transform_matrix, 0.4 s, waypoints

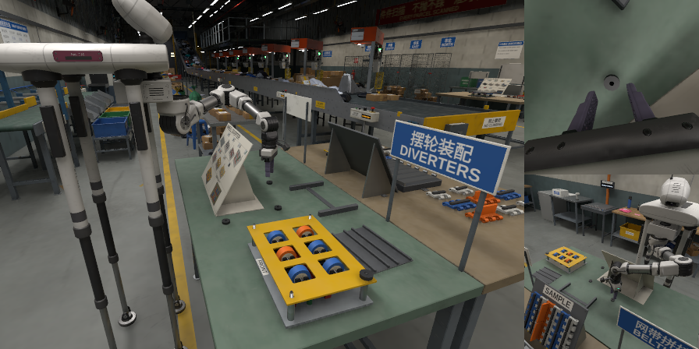R 630 -95 60, 0 0 -100, -57 -82 0, 46. Base. Camera 232 -1283 534, 27 89 -36, 96 -29 -1
matrix: 0.820 -0.572 0.002 0.630 -0.572 -0.820 0.001 -0.095 0.001 -0.002 -1.000 0.060; gripper: 0.046
base: 0.000 0.000 0.000

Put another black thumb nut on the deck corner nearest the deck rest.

matrix: 0.820 -0.573 0.002 0.630 -0.573 -0.820 0.002 -0.096 0.001 -0.003 -1.000 0.016
